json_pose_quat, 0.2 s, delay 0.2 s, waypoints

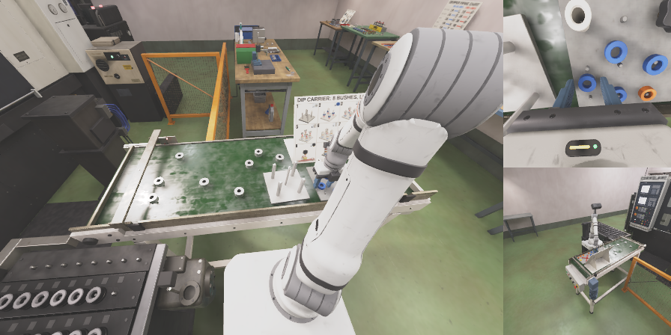R 388 -194 25, -1 0 -100, 0 -100 0, 46. Base. Head -6 48. Camera 2 142 597, 66 -7 -74, -10 -100 0
{"arm": {"position": [0.388, -0.194, 0.025], "rotation": [0.002, -1.000, 0.000, 0.005], "gripper": 0.046}, "base": [0.000, 0.000, 0.000], "head": [-0.099, 0.839]}

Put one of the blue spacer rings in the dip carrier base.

{"arm": {"position": [0.388, -0.194, 0.024], "rotation": [0.000, -1.000, 0.000, 0.000], "gripper": 0.006}}
